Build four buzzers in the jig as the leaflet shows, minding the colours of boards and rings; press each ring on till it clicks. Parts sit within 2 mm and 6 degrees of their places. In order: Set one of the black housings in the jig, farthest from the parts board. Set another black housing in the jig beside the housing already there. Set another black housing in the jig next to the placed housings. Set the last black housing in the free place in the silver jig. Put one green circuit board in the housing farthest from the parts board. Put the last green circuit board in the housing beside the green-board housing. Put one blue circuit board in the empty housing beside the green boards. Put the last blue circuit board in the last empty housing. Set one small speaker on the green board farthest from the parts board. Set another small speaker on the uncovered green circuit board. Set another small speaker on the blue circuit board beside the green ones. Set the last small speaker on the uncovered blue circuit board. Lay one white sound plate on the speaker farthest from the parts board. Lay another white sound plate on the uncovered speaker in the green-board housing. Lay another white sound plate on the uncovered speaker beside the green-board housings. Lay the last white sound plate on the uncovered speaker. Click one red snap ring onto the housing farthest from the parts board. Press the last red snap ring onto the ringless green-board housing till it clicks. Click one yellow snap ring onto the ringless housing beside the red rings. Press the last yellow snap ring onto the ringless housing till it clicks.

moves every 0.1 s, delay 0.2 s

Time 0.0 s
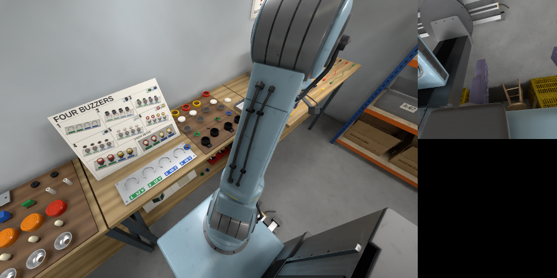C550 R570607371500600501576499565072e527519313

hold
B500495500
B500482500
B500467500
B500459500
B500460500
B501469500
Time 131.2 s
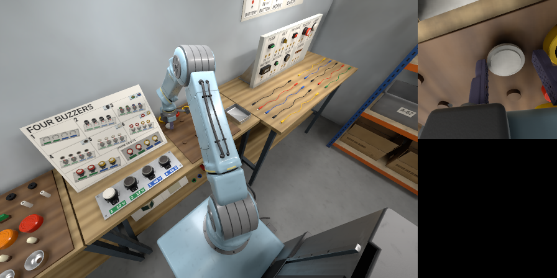C550 R448660404492599494442501581051e488553360

hold
hold
R500500500500500500493
hold
hold
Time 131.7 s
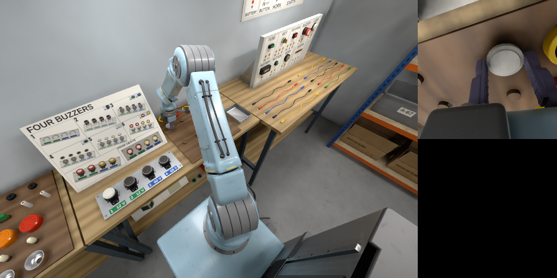C550 R448660404492599494442501581041e488553360

hold
R500489499
R502480495500501500500
R507480484500507500500
R510487471500513500500
R510491456500519500500
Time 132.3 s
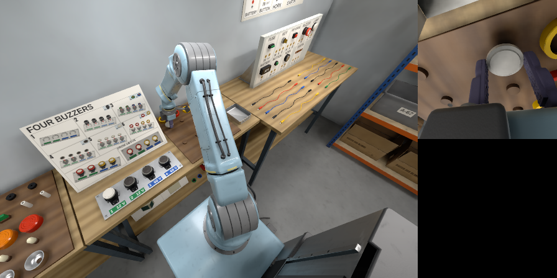C550 R449654401491599494446500584041e490548356

R509494445500523500500
R502497442500523500500
R494497442500523499500
R485496445499526499500
R479496448499529500500
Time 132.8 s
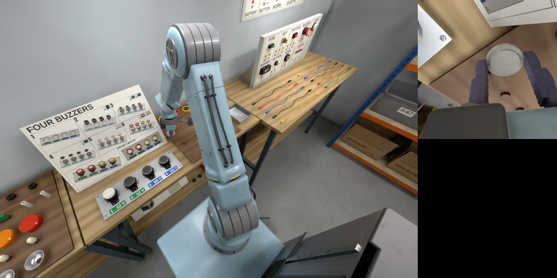C550 R451651373490599499484500599041e487533338

R475497453500528500500
R473498457500527499500
R470498461499525499500
R468497463499522500500
R465497463500521500500
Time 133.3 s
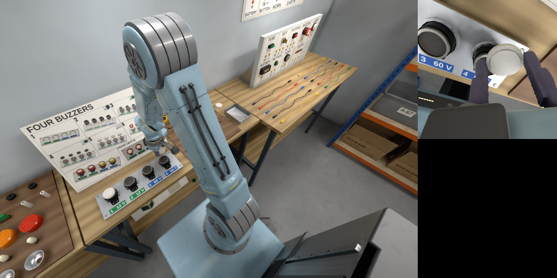C550 R439649350490599503530500595041e474529318

R465498464500521500500
R463498463500522500500
R467498467500520500500e477506460
R470500470500519500500e479508464
R480507480500512500500
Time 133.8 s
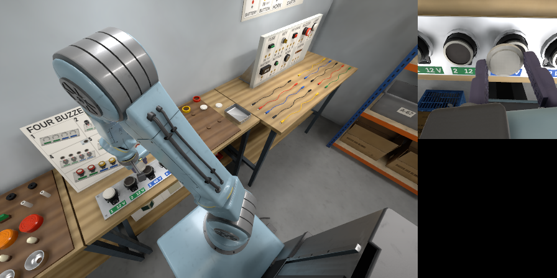C550 R420648330491599506566501575041e461530297

R490514490
R496511496
hold
hold
hold
